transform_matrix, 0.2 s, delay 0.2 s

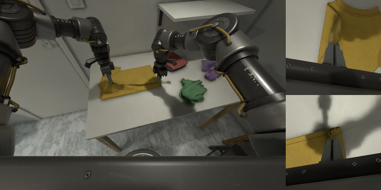R 626 -112 49, -6 -2 -100, -95 -29 7, 3. L 567 203 103, -20 -6 -98, 93 29 -20, 3. Base. Head 0 54. Camera 123 0 574, 58 0 -81, 0 -100 0
right matrix: 0.291 -0.954 -0.065 0.626 -0.957 -0.291 -0.022 -0.112 0.002 0.068 -0.998 0.049; gripper: 0.003
left matrix: -0.297 0.934 -0.197 0.567 0.955 0.291 -0.058 0.203 0.003 -0.205 -0.979 0.103; gripper: 0.003
base: 0.000 0.000 0.000
head: 0.000 0.951

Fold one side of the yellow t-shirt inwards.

right matrix: 0.290 -0.953 -0.081 0.639 -0.957 -0.289 -0.024 -0.108 0.000 0.084 -0.996 0.039; gripper: 0.000
left matrix: -0.297 0.925 -0.239 0.607 0.955 0.287 -0.076 0.215 -0.002 -0.251 -0.968 0.068; gripper: 0.000
head: -0.001 0.949
